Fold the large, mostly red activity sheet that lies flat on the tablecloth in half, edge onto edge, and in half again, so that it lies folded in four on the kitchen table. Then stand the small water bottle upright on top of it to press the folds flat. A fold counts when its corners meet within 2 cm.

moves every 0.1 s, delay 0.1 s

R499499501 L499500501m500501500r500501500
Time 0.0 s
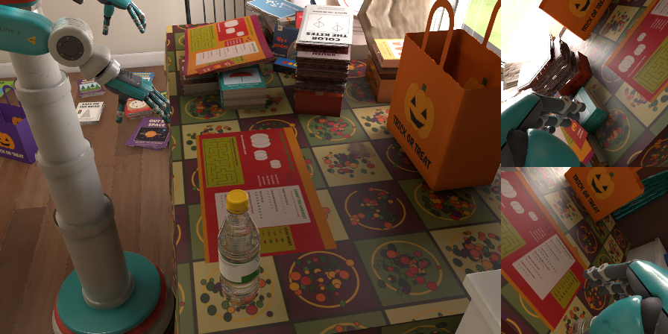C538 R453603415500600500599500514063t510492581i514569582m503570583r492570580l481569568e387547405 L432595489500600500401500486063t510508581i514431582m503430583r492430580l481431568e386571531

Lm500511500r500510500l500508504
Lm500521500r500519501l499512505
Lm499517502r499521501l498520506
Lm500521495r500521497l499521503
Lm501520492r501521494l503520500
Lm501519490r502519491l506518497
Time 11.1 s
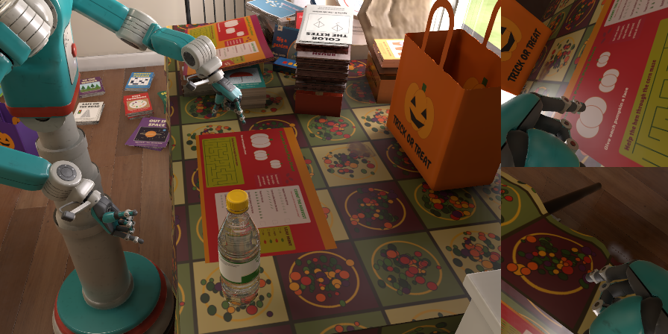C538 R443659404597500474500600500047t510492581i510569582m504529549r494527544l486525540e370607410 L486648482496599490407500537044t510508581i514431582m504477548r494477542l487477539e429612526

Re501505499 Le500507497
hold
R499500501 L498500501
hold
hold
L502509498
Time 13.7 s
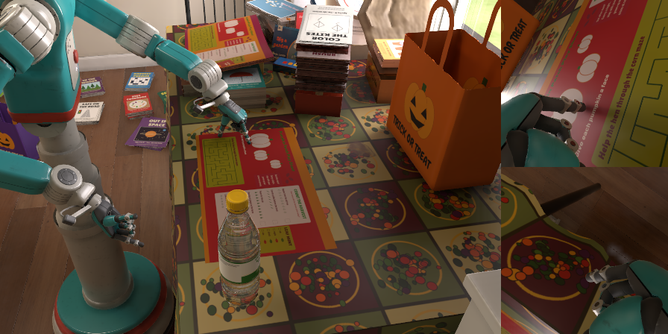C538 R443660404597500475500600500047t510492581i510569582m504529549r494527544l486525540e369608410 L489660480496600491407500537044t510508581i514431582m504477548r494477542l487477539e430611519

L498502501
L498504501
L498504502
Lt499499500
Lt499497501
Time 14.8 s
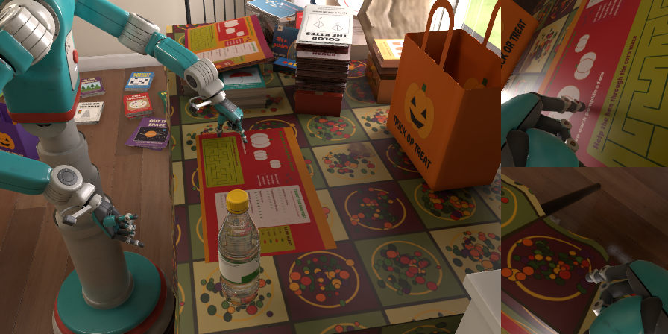C538 R443660404597500475500600500047t510492581i510569582m504529549r494527544l486525540e370608410 L484659481496600491407499537026t509490583i514430582m504477548r494477542l487477539e429614529

L469506512t495516499
L469505512500502499500t494531497
L469504512t495540492
L470505512500501500500t497535491
L471503511499502500500t501522489
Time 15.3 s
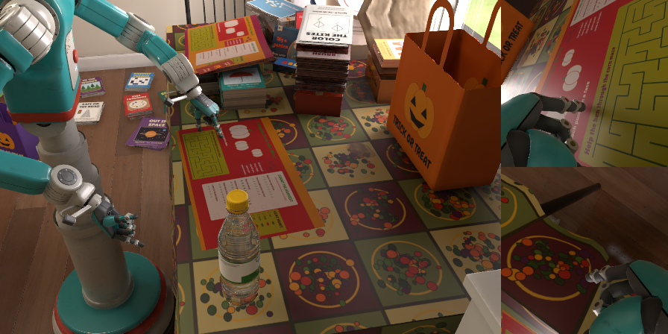C538 R443660404597500475500600500047t510492581i510569582m504529549r494527544l486525540e370608410 L469660487496600491408500540046t503510580i514430582m504477548r494477542l487477539e422619543

L473501510t504508496
L482500506t505496504
Lt505489507
Lt504489506
hold
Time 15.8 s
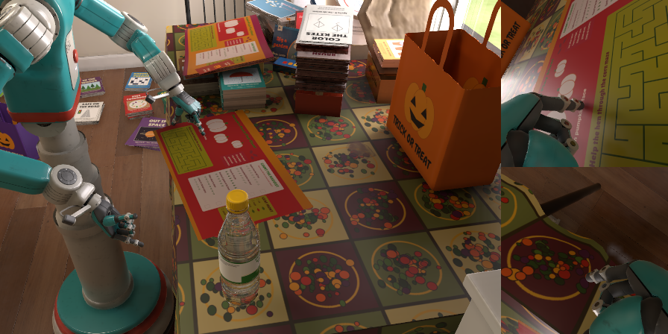C538 R443660404597500475500600500047t510492581i510569582m504529549r494527544l486525540e370608410 L460660491496599490409500542051t508514579i514428581m504477548r494477542l487477539e418620548

L498501501
hold
L498500501
L499495501
L500489499t501497501
L505482491501499499500
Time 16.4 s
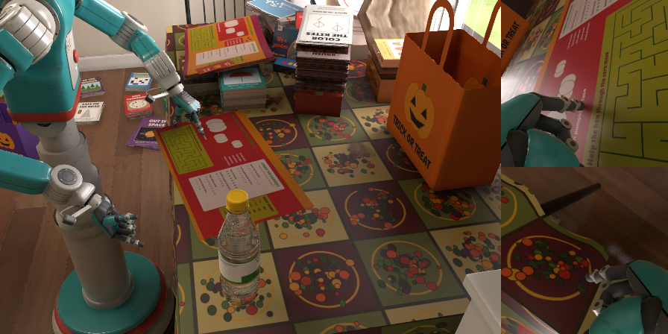C538 R443660404597500475500600500047t510492581i510569582m504529549r494527544l486525540e370608410 L460659491496599491409500542045t510509581i514430582m504477548r494477542l487477539e418619548

L512480482502497499500
L519486472503496499500e522493468
L523495466504495498500e521492458
L524499464504494498500
L523501465504494498500e514487451
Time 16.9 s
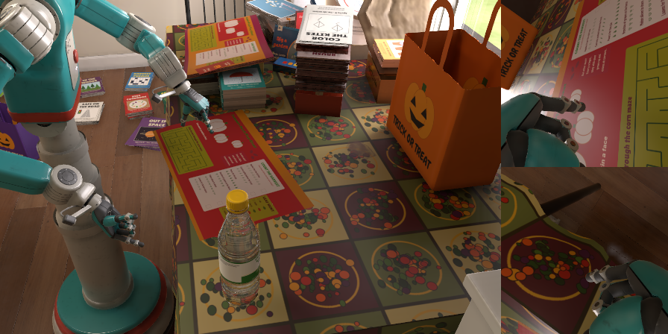C538 R443660404597500475500600500047t510492581i510569582m504529549r494527544l486525540e370608410 L471653475498600496406500534044t510508581i514430582m504477548r494477542l487477539e427616530

L520509469503496498500e511484454
L516517477502497498500e505485457
L509517489501498499500e499493470
L502514498e497499485
L498508502
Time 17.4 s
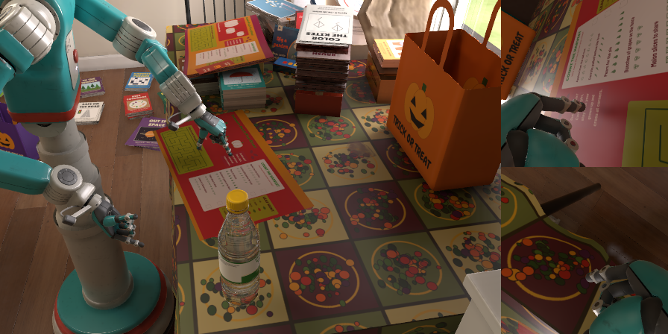C538 R443660404597500475500600500047t510492581i510569582m504529549r494527544l486525540e369608410 L478659464500600500405500530044t510508581i514430582m504477548r494477542l487477539e429611512

hold
Lt500499500
Lt500498501
Lt500494501
L494502499500504499500t499491502
L489503495500509499500t499490502
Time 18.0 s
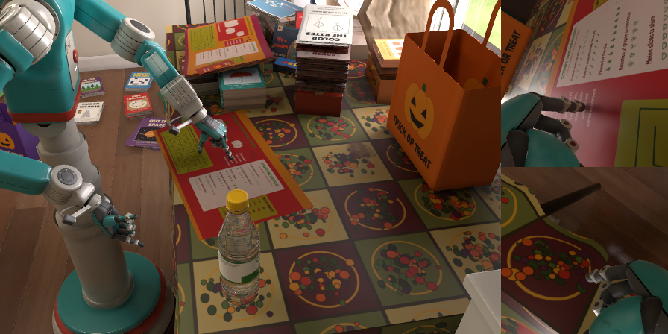C538 R443660404597500475500600500047t510492581i510569582m504529549r494527544l486525540e370608410 L477660464500600500405500530044t509507581i514430582m504477548r494477542l487477539e429611512

L487503493500511500500t500489502
L486503493500512500500t503489502
L486503493500512499500t507493502
L486503493500511499500t510497502
L490504496t513502501
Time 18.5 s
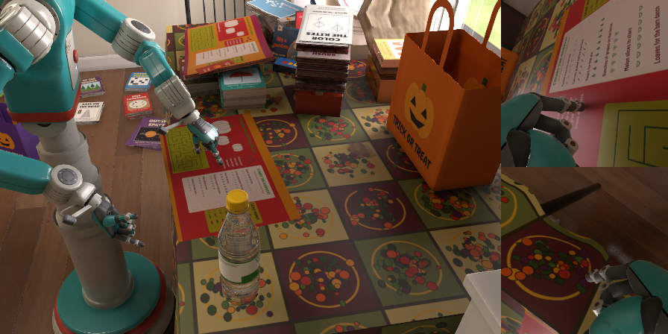C538 R443660404597500475500600500047t510492581i510569582m504529549r494527544l486525540e370608410 L472660460501600501413500549034t499497582i514430582m504477548r494477542l487477539e429612514

L495504499499502500500t515507500
Lt517511499
Lt518512498
Lt516513497
hold
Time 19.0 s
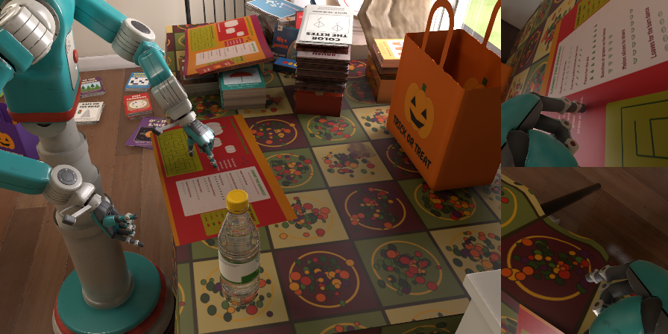C538 R443660404597500475500600500047t510492581i510569582m504529549r494527544l486525540e370608410 L470660459500600501415500553041t510505581i513432582m504477548r494477542l487477539e429612514

Lt502505499i501497499
Lt497503500i502495498
Lt495500500i502493497
Lt494500500i503492497
Lt494501499i501496499
